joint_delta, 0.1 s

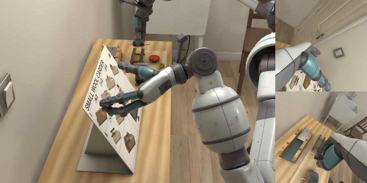R joints 142 19 -95 94 91 -102 139, 744 52 164, -9 30 -95, 40 -86 -31, 30, tips 22 34 153, 29 84 154, 6 84 154. L joints 13 57 71 140 38 -96 139, 469 671 352, 98 13 -15, 18 -92 36, 119, tips 21 13 152, 30 -130 154, 6 -130 154. Torso joints 289. Base. Camera -31 1420 923, 41 -73 -55, -87 -50 0

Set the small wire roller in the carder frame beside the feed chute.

R545485481448531506454485t502515496i500489497m500494498 L500499500500500501500500 T501 B500500500
